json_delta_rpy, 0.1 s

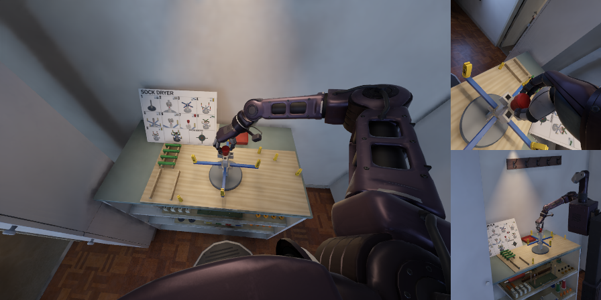R 472 -86 236, 0 0 -100, 10 99 0, 26, tips 12 18 104, 20 56 106, 5 57 105, -8 34 51, -18 33 46. Base. Camera 124 -16 708, 59 -12 -80, -20 -98 0

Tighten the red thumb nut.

{"arm": {"position": {"x": -0.2, "y": 0.0, "z": -1.0}, "rotation": {"roll": 0.0, "pitch": 0.0, "yaw": -2.0}, "grip": 0.14, "thumb": {"thumb_x": -0.1, "thumb_y": 1.0, "thumb_z": 0.0}, "middle": {"middle_x": 0.2, "middle_y": -1.6, "middle_z": -0.9}, "ring": {"ring_x": 0.1, "ring_y": -0.1, "ring_z": -1.1}, "little": {"little_x": -0.4, "little_y": 1.1, "little_z": -1.1}}}
